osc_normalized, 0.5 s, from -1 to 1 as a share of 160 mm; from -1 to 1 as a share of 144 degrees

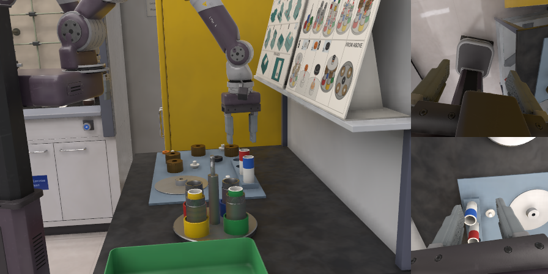R 77 -632 168, -1 0 -100, -45 89 1, 52. L 413 4 231, 0 0 -100, 0 -100 0, 94. Base. Camera -1024 -873 442, 93 29 -23, 29 -96 -4

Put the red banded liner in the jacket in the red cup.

[0.670, 0.108, -0.160, 0.000, 0.000, 0.000, -0.12, 0.002, 0.000, -0.001, 0.000, 0.000, 0.000, -1.00, 0.000, 0.000, 0.000]
